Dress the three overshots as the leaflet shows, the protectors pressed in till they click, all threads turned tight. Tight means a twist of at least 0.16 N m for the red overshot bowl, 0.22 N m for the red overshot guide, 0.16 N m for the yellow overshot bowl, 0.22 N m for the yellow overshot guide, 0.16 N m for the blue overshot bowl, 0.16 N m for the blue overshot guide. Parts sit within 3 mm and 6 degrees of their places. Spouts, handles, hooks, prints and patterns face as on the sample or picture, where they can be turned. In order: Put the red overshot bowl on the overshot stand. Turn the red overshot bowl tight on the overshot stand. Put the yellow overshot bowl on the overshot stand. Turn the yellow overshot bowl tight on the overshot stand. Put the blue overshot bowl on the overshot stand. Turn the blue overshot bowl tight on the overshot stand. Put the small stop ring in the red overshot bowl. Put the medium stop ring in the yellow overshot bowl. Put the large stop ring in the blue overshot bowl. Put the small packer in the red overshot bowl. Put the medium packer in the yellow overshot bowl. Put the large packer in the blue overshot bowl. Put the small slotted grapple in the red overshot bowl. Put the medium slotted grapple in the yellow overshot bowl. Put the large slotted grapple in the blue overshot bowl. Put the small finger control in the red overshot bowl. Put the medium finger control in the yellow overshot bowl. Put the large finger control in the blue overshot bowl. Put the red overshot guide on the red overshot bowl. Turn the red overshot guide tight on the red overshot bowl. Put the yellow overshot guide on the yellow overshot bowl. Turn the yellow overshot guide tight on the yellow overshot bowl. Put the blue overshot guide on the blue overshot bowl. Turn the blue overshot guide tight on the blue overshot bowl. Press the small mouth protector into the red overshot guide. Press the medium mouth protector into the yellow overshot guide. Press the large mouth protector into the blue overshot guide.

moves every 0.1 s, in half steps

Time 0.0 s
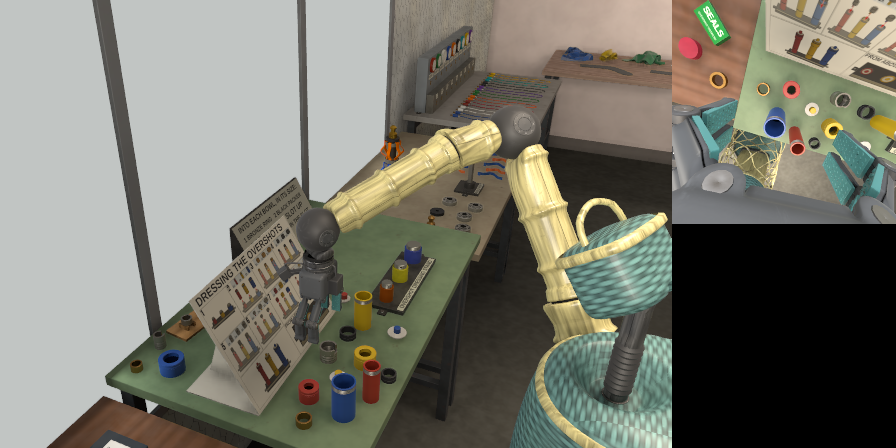C528 R491707516500600500538500592112e595616568

hold
R500498500
R500492500e500492500
R500484500e500484500
R500476498e500476500
R500470498e500470500
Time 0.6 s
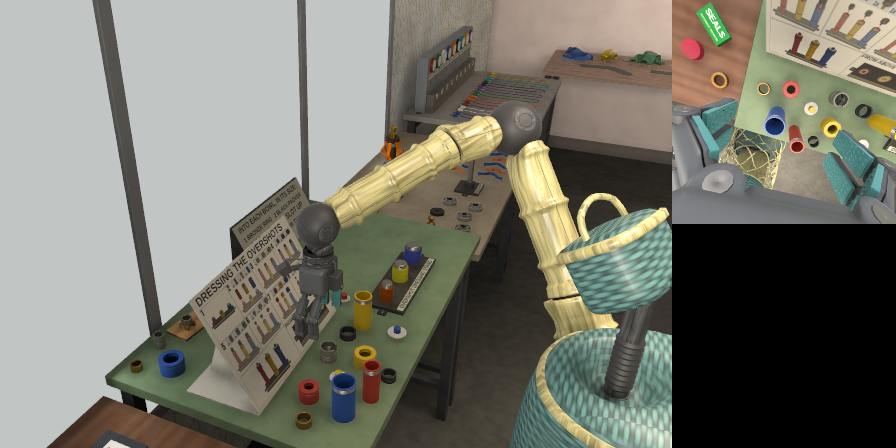C528 R491704516500600500538500592112e595613568

R500462498e500462500
R500456500e500458500
R500450500e502456500
R500450500e504456497
R502456498e502458498
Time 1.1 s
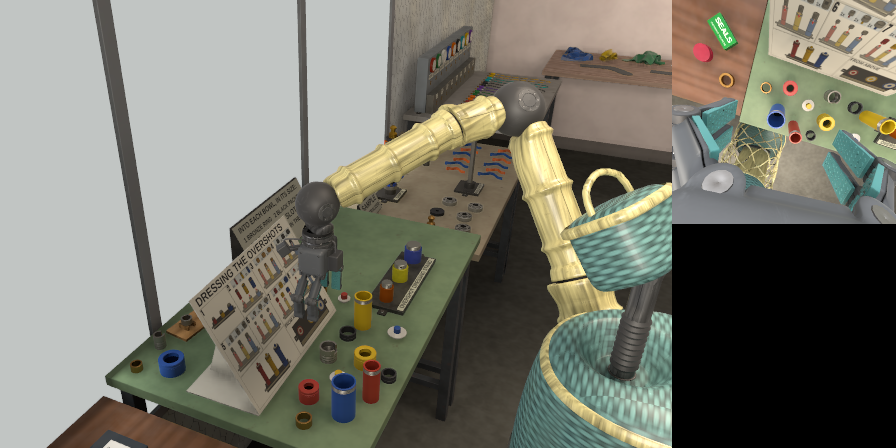C528 R490692517500600500538500592112e595602567

R502458498e500458500
R500458500e500458500
R500456500e500458500
R500460498e498460500
R500460498e500458500
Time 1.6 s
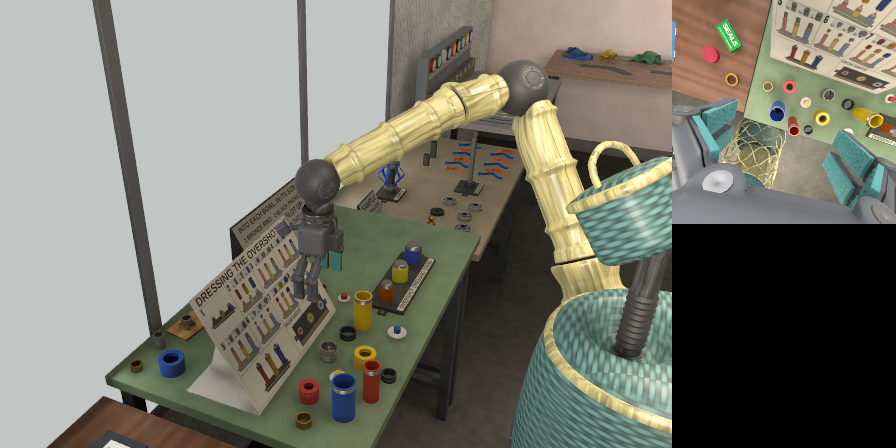C528 R490680516500600500538500592112e595591567

R500462500e500458500
R500456500e500458500
R500458500e500458500
R500456498e500458500
R500458498e500458500
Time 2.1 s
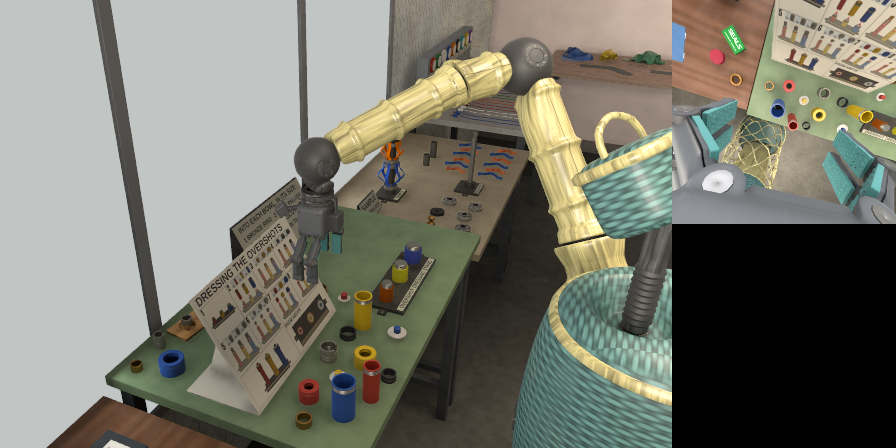C528 R490669516500600500538500592112e595580567

R500460500e500458500
R502458500e500458500
R500458498e500458500
R500460498e498460500
R500458500e500460500
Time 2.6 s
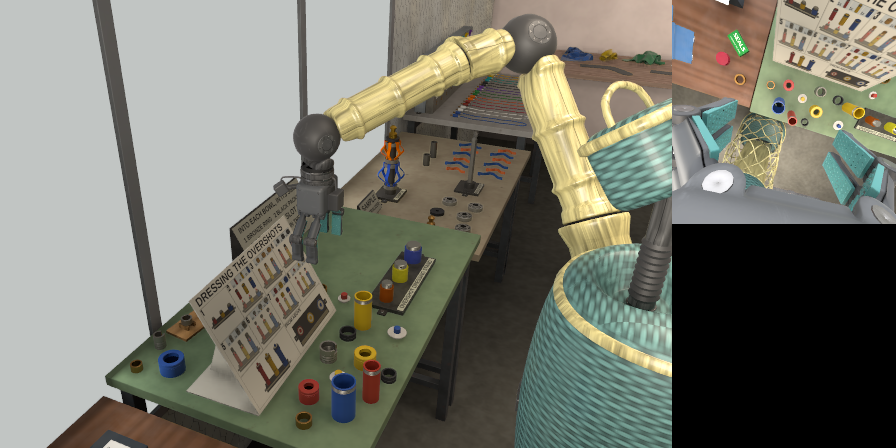C528 R490658516500600500538500592112e595568567

R500458500e500460500
R500458500e500458500
R500458498e500458500
R500460498e500458500
R500458498e500458500
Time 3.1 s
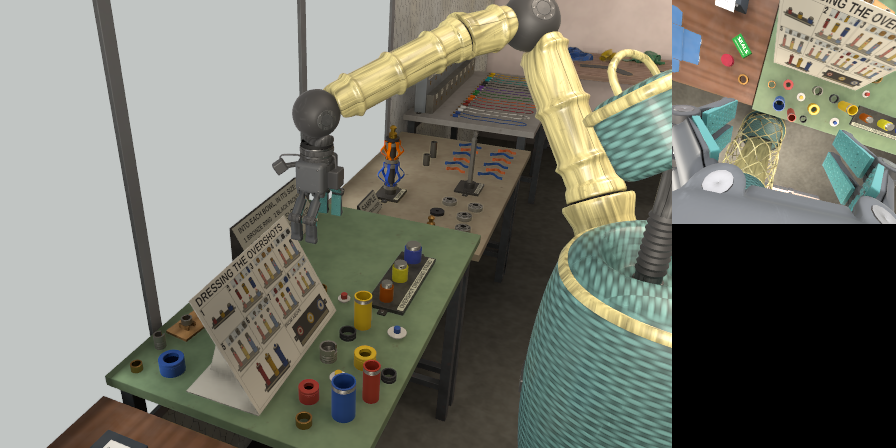C528 R490647516500600500538500592112e595557567

R500458500e500458500
R500456500e500458500
R502458500e500458500
R500458498e500458500
R500458498e500458500
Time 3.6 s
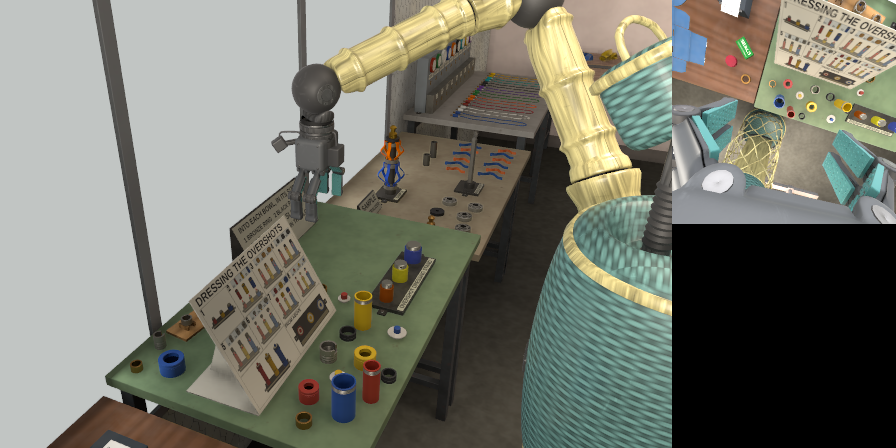C528 R490635516500600500538500592112e595546567

R500460498e500458500
R500460500e500458500
R500466500e498460502
R500472500e496464503
R500480498e498474502
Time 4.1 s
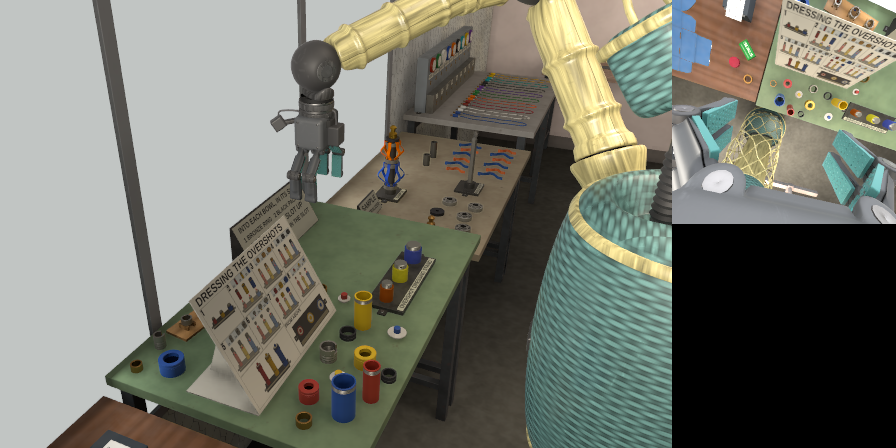C528 R491626517500600500538500592112e595535568

R500486498e500486500
hold
hold
hold
B500500497
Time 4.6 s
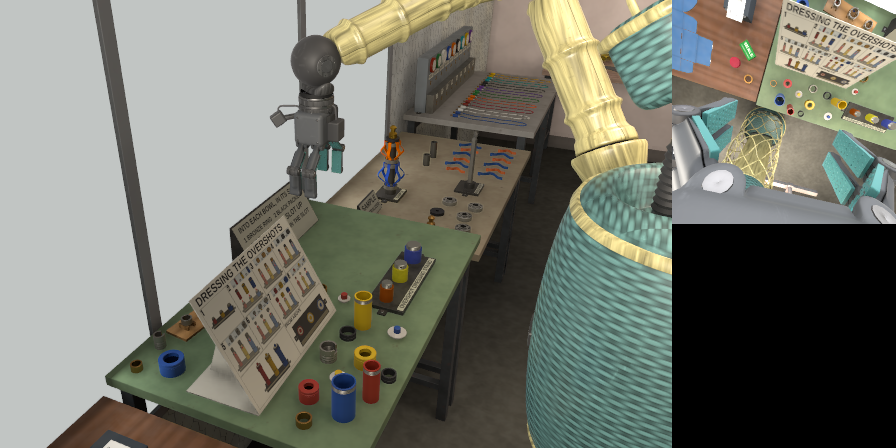C528 R491624516500600500538500592112e595533568

B500500488
B500500475
R505498503 B500500463
B500500452
B500500443
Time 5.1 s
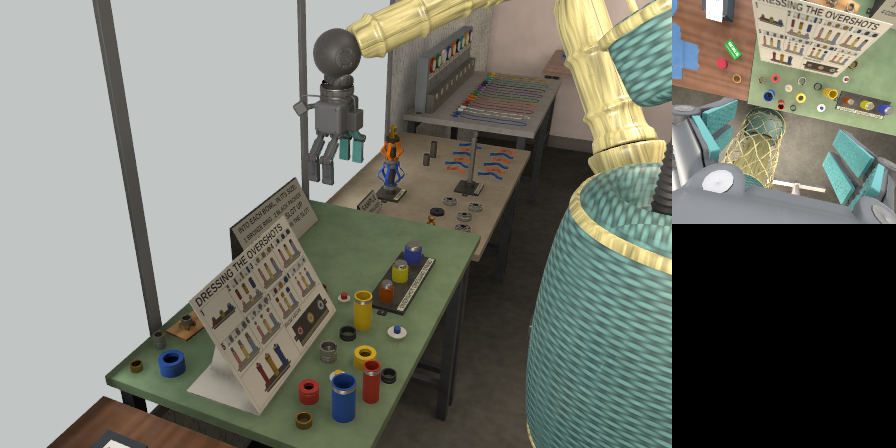C528 R502624534500600500550500587112e609533570

B500500435
R500500500 B500500429
B500500424
B500500423
B500500422
